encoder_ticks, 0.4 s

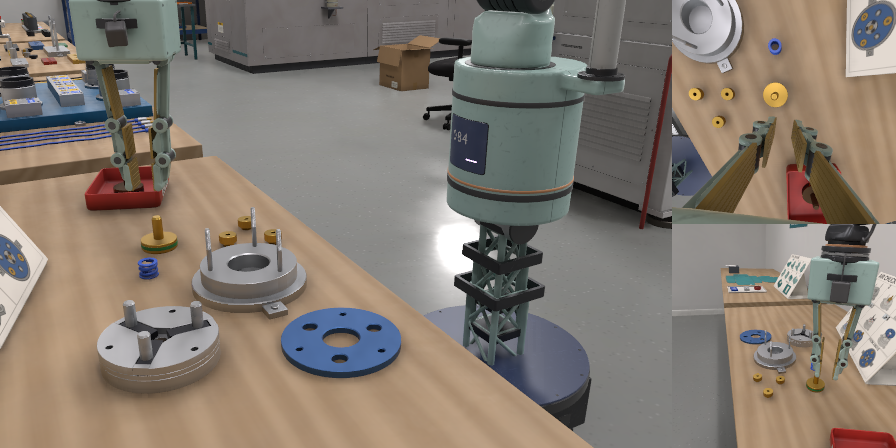R joints -13 49 85 -1 46 -45, 894 201 949, 0 -1 -100, 86 -51 0, 28. Torso joints 163. Camera 1084 1135 1231, -44 -82 -37, -88 48 -1
1895,2607,3015,2036,2575,1534,28,163

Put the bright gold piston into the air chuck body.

1864,2626,2994,2048,2573,1557,28,163
